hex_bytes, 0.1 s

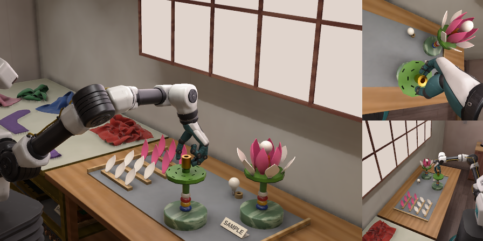R 25 681 1566, -40 91 -9, 89 41 19, 39, tips 15 20 125, 24 74 125, 6 74 126, -10 41 65, -22 40 58. Base. Camera 915, 0 33 94, 100 -1 0

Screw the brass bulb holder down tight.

8078028037F371A5E8975800800800800800800800800800800800800800800800800800800
